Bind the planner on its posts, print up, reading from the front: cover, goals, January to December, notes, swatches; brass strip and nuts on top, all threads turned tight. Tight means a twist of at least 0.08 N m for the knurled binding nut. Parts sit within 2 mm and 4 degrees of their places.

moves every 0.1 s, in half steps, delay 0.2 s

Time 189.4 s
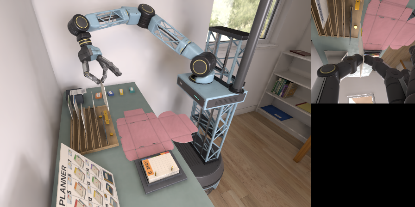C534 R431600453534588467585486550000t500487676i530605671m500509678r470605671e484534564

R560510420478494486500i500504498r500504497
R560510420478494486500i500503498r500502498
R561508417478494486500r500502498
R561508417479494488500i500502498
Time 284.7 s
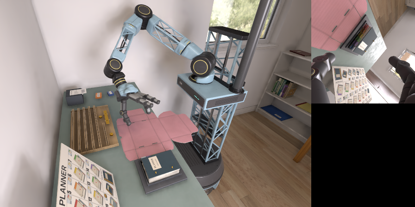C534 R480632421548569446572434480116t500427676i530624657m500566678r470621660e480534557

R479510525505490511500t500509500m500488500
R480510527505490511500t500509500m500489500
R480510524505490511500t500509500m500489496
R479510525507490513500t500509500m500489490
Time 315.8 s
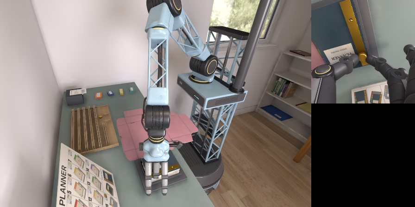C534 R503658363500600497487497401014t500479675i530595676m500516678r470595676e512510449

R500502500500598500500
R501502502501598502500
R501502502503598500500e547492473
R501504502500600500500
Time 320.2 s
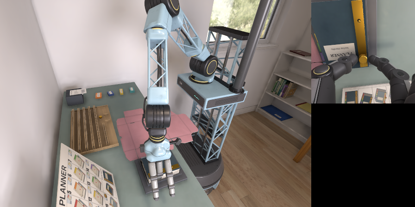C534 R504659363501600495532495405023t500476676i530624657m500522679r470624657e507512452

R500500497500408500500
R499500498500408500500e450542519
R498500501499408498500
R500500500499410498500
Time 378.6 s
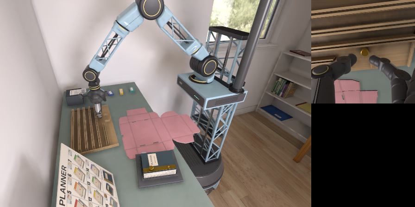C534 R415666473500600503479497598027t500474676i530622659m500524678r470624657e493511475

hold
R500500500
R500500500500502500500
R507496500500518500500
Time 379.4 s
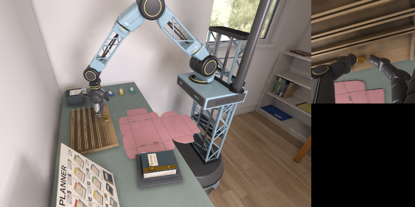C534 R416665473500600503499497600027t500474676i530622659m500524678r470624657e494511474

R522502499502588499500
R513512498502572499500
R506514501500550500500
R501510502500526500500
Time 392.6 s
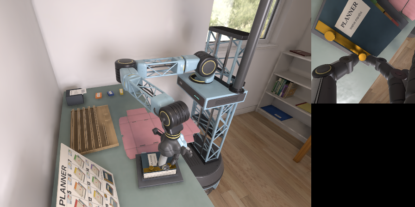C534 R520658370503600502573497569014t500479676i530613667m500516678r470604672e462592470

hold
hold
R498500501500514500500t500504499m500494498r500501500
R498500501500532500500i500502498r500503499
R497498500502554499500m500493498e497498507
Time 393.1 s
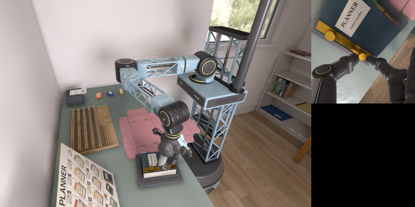C534 R520658370503600502573497568014t500479676i530610669m500516678r470601673e462591470

R497500500502572499500t500505498i500502499m500492497r500499500e497502507
R497500500500582500500t500507497i500502498m500490496r500496502e497504507
R496500501500584500500i500501499m500489496r500495503
R496500501502584499500t500508497i500498501m500487495r500495503e497494510
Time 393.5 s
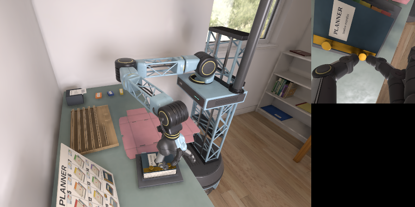C534 R519658370504600501592496538014t500479676i530608670m500516678r470603672e462591471

R496500501502584499500i500494504r500496502e497498510
R497500502500584500500i500494504r500497501e499496506
R497500502500582500500r500498501e497494510
R497500502502582499500i500499501e500496503
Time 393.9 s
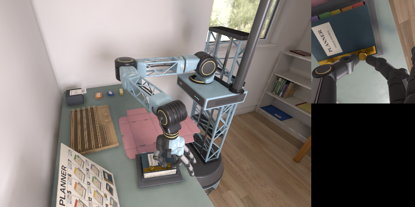C534 R519658369504600499595496469013t500480675i530606671m500515677r470597676e461590473

R497500502502580499500e497496507
R498500504500580500500i500502499r500499500e500496503
R498500504500580500500i500504498
R500502503502580499500e500490503
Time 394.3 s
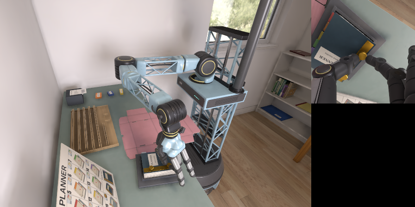C534 R518658370502600497560496420012t500480675i530604673m500515677r470595676e461589474

R500502503502578499500e500496503
R500502503502578499500e500500500
R502500503500580500500e502494496
R502502503500580500500e502492496
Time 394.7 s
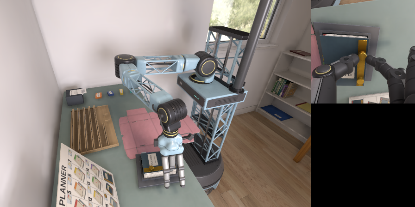C534 R517658370501600496505496400012t500479675i530606671m500515677r470594676e461587474

R502502503500578500500e502494496
R501502502502578499500e502492496
R501502502502580499500e503496493
R503502500500580500500
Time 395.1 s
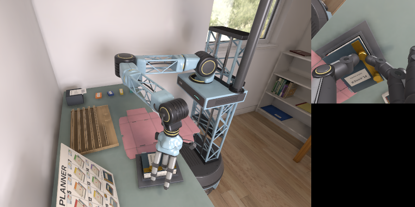C534 R517658371499600496455496411012t500479675i530606671m500515677r470594676e461586474

R503502500500580500500e503494493
R503502500502580499500e503498493
R503502500502582499500e503498493
R504502499500582500500e505496489
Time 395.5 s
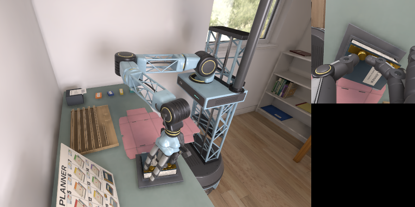C534 R518658372497600498409497458012t500479675i530606671m500515677r470594676e461584473

R503502498501582502500e503496490
R502502499500582500500
R502502499500578500500e504492492
R500502497502570499500e503500493
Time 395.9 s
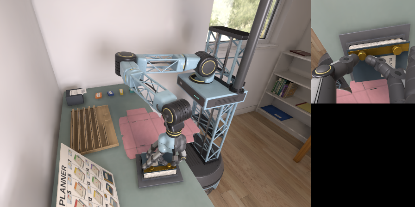C534 R519658372497600500402497518012t500479675i530606671m500515677r470594676e462582471

R500502497502550499500
R499502498500524500500
hold
hold
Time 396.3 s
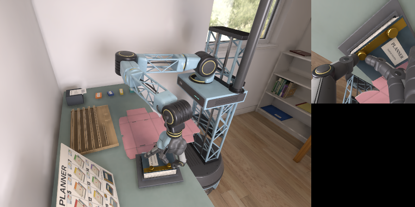C534 R519658372498600502419497559012t500479675i530606671m500514677r470594676e463581470

R500500500500500500500
hold
hold
hold
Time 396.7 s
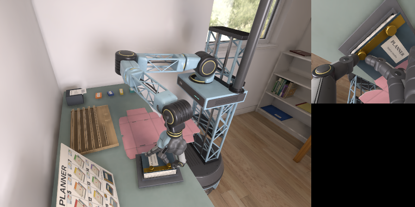C534 R519658372498600502420497560012t500479675i530606671m500514677r470594676e463581471

R500500500
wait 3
Rm500490496
R499502498500496500500t500504499i500501500m500495498
R496504498500488500500t500499500m500499500
R496504498500476500500m500501500
R496502498498462501500t500499500i500500501e500504500
R496502498498442501500i500500501m500501500e500508500
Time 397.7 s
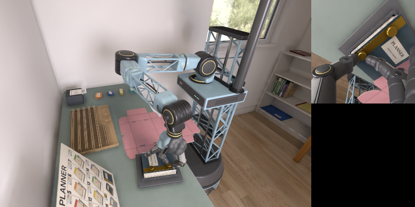C534 R519658372498600502417497556014t500478676i530606671m500515677r470594676e463581470

R497502500498426501500t500499500i500499501e498510504
R497500500498420501500t500497500m500502500e498510504
R499500498498418501500m500502499
R499500498498416501500e497504507
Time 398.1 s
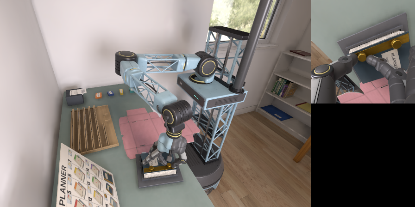C534 R519659372497600500402497519018t500476676i530606672m500517678r470594676e462582471

R499500498498418501500t500501500e500506503
R500498500500418500500i500507495m500502501r500511494e498512504
R500498500498418501500i500510493m500503501r500520489
R500500500498418501500i500509493r500520488e497508507
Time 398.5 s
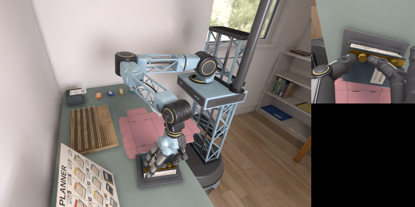C534 R518659371497600497412496452021t500475676i530607671m500519677r470595676e462584472

R500500500498420501500i500509493r500514491
R502500499498420501500i500505496r500511492e497510507
R502498499498420501500r500508493e497510507
R500500500500420500500i500505495r500505495e498512504
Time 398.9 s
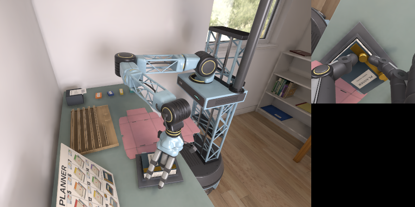C534 R518659371498600495456495410023t500476676i530616664m500522678r470617663e461585474

R498500501500420500500i500505495r500503497e498510504
R500500500500420500500
R500502500497422500500i500505496e500510503
R500500500497422500500e497514507
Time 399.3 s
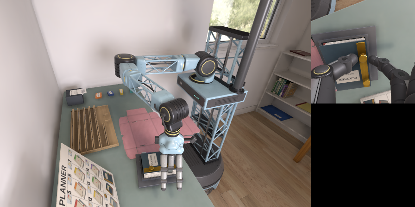C534 R519659371501600495515495401023t500476676i530619662m500522678r470624657e461587475

R498500501500420500500e500512497
R498498501500420500500i500504496e503508493
R500500500498420501500e503508493
R498500501498420501500e500510497
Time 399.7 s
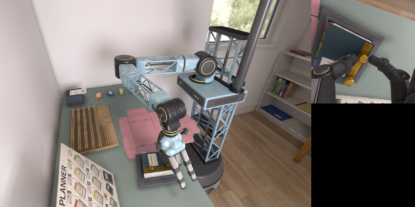C534 R519659371504600496568494427023t500476676i530622659m500522678r470625657e460589475

R500498500498422501500i500504496
R502502499500422500500e503504490
R500498497500420500500e503508488
R499500498500420500500
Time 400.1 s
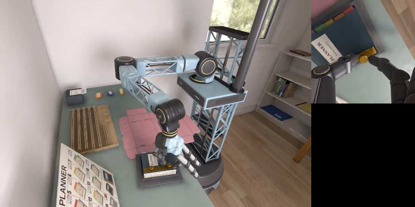C534 R519659371505600498595494470023t500476676i530622660m500522678r470625657e461590475

R500500500498420501500e503506490
R501500502498420501500
R500500500498418501500e503504490
R500500500500418500500e503504490
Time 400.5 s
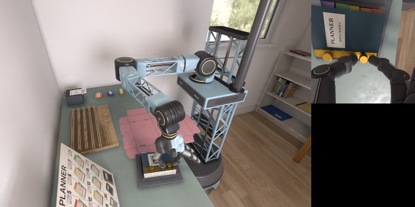C534 R519659371505600501593494536023t500476676i530622660m500522678r470625657e461592472

R502502499500418500500e503506488
R500500500498418501500
R500498500498418501500e500496490
R501500502498418501500e503504493
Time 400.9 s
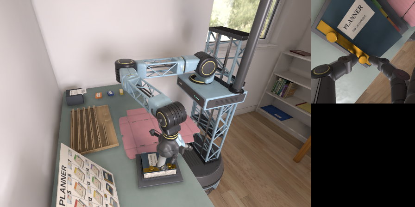C534 R519659371504600504561494579023t500476676i530622660m500522678r470625657e462593470

R502500499500418500500e503504490
R502498499500424500500
R500500500498434501500e502496496
R500502503498458501500
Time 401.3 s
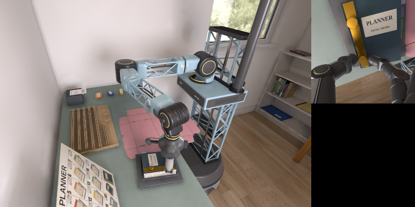C534 R519659371501600505504495600023t500476676i530622660m500522678r470625657e462592469

R500498500500484500500
R500496500
hold
hold
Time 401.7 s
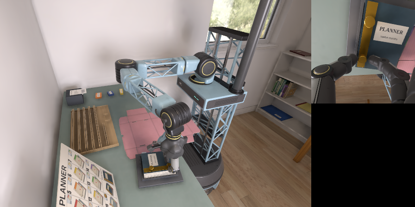C534 R519659371499600505471495596023t500476676i530622660m500522678r470625657e463592468

hold
R500500500500502500500t500503500i500503497m500498500
R500500500500504500500t500505500m500496500
R500500500500508500500
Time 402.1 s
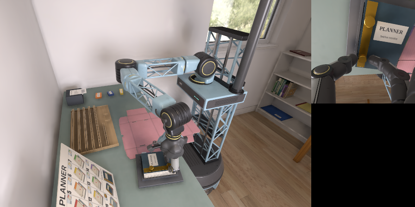C534 R519659371499600505472495596023t500476676i530622660m500522678r470625657e463592468

R500500500500514500500t500499500m500496500
R501500502500528500500t500501500m500499500e500504500
R501498502500544500500t500505498i500502498m500495498r500498502
R500500500500562500500t500509497i500498501m500490496r500495504e497500507
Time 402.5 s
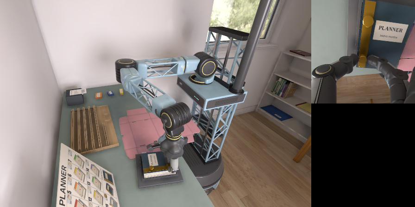C534 R519659371499600505480495598018t500478676i530621660m500519678r470625657e463592468

R498500501502578499500t500510496i500494504m500488495r500493506e500500503
R498498501502584499500t500509497i500494505r500492506e497502507
R500498500500584500500i500496503r500492506
R501498502500584500500i500498501r500492506e497496510
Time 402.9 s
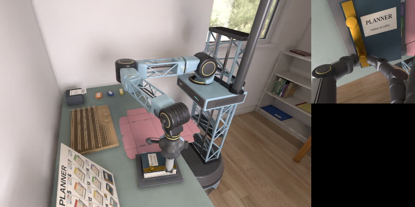C534 R519659371502600505529495595015t500479676i530613667m500517677r470619661e462592469

R501498502502584499500i500498501r500492505e497500510
R500498500502582499500r500492505e497498510
R500498500502582499500r500492505e497494510
R500498500500582500500r500492504e497496510
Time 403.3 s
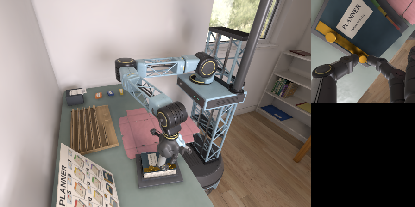C534 R519659371504600503575495566015t500479676i530606672m500517677r470610668e462591471

R500498500500582500500i500504497r500492504e497496510
R501498502502580499500r500493504e497496510
R501498502502580499500e497496510
R500498500500580500500r500496502
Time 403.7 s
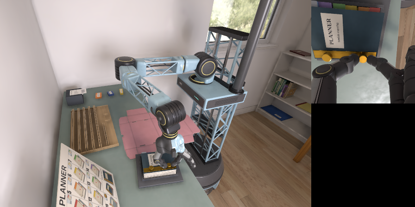C534 R519659371505600500599495511015t500479676i530603673m500518677r470600673e461590473

R500498500500578500500e499490506
R501498502502578499500
R501498502502578499500e500492503
R501498502500578500500e500496503
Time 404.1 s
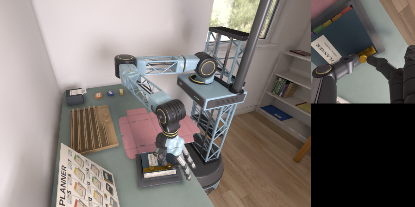C534 R519659371504600497588495453015t500479676i530602674m500518677r470595676e461588474

R500500500500580500500
R500498500500580500500e500490503
R500498500502578499500
R500498500502578499500e502490496
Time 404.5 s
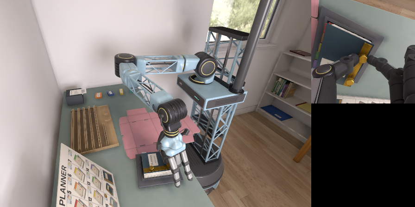C534 R519659371502600495540495409015t500480676i530602674m500518677r470594676e461585475

R501498502500578500500
R501498502500578500500e502492496
R500498500500580500500
R502500499500580500500e503492493
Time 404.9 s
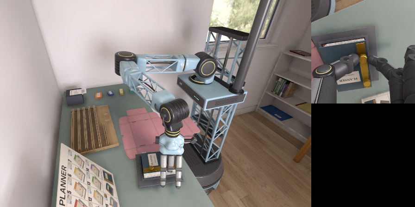C534 R519659371499600495483495402015t500480676i530602674m500518677r470594676e461582474

R502498499500580500500
R502498499502580499500e505490489
R502498499502580499500e505492489
R500500500500580500500e504490492
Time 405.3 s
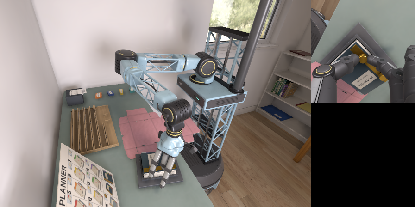C534 R519659371497600496430495428015t500480676i530602674m500518677r470594676e462580472

R500498500500582500500e504490492
R500498500500582500500e506490488
R500500500502582499500e505494489
R502498499502584499500e505492489
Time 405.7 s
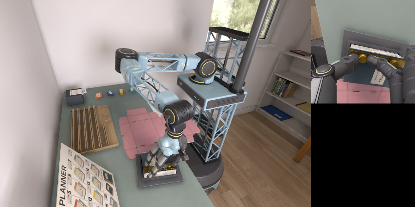C534 R519659371495600499402495481015t500480676i530602674m500518677r470594676e463578470

R502500499500582500500e504490492
R500500500500574500500
R500498500500558500500e504492495
R500498500500532500500
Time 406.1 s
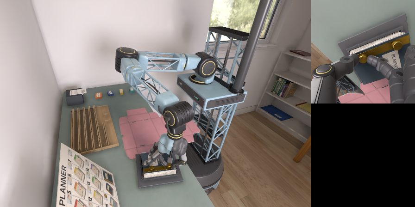C534 R519659371496600501406495534015t500480676i530602674m500518677r470594676e464577469

hold
hold
R500498500500496500500t500507497i500506497m500489496
R500498500500490500500t500503499i500503499m500495498
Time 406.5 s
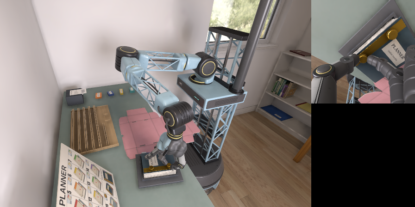C534 R519659371496600502419495559015t500480676i530602674m500518677r470594676e464576468

R501498502500478500500t500499500i500499501m500500501e500502500
R501500502500462500500m500501500
R500500500500442500500t500499500e496508505
R500500500500426500500t500499500m500500499e495514506
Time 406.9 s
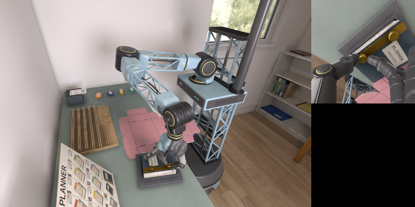C534 R519659371496600502413495548017t500479676i530603673m500520678r470594676e464576469

R500500503500418500500t500497500i500504497m500502500r500506497e494514509
R500500503498418501500m500502500
R501500502498418501500i500503498m500501500e495508511
R500500500500418500500i500508495r500512494e494518509
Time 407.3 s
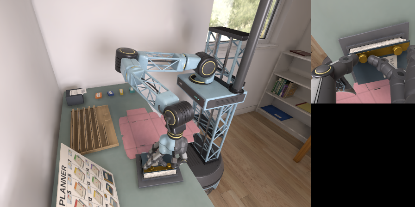C534 R519659371495600500400495503020t500478676i530602674m500521678r470596676e463578470

R500500500500420500500i500514490r500515491
R500498500499420498500i500513490m500501500r500516489e495510511
R500498503497420500500i500511491r500514490e495512513
R498500501498422501500i500507494r500510493e494516512
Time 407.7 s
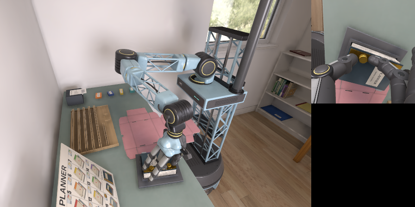C534 R519659371496600497416495445023t500476676i530612668m500522678r470609669e463580471

R500500500500422500500i500505496r500506495
R500502500500420500500e496514508
R498500501498420501500r500502498
R498498501498420501500r500504496e497510507
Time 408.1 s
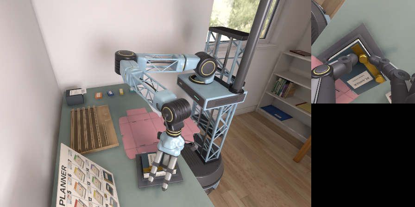C534 R519659371498600495461495408023t500476676i530623658m500523678r470623659e461582474

R500498500500420500500e496516505
R500502500500422500500
R499500498500422500500i500500499e498510501
R500500500500420500500e498514501
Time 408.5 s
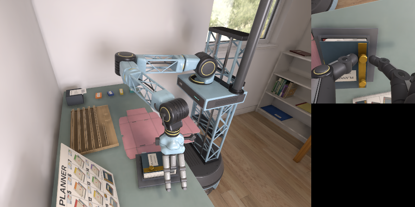C534 R519659371502600495528494404024t500476676i530624657m500523678r470622660e461585475

R500500500500420500500i500501499e498512501
R498498501498422501500e500510497
R500500500498422501500
R499500498500420500500e501506494
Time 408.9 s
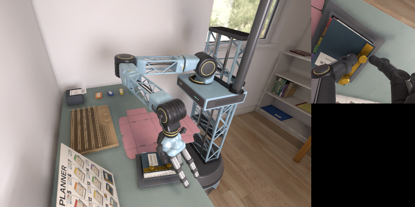C534 R519659371504600497577494436024t500476676i530625656m500523678r470622660e461588475

R500500500500420500500e501512494
R500500500500420500500e501514492
R502500499498420501500
R502500499498418501500e503502490
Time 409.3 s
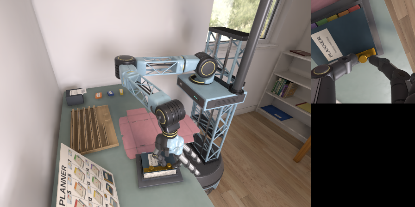C534 R519659371506600499599494490024t500476676i530625657m500523678r470622660e461590474

R500500500498418501500e505508487
R500498500500418500500e503510488
R500498500500418500500
R500502500498418501500e505502487
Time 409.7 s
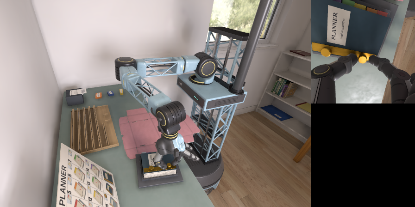C534 R519659371505600502590495543024t500476676i530625657m500523678r470622660e461591472

R502502499498418501500
R502500499498418501500e503506490
R500498500498416501500
R500500500500416500500e503500493
